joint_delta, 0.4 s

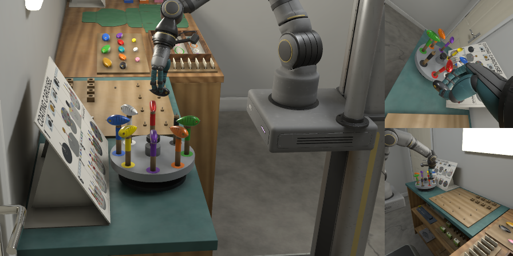R joints 70 33 70 112 4 41 -74, 461 23 179, 1 -1 -100, 45 89 -1, 11, tips 14 26 104, 20 50 105, 5 50 105. Torso joints 582. Base. Camera 619 1561 785, -15 -89 -43, -99 14 5

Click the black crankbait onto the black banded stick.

R429535530415459658429489t501506498i500496499m500498499
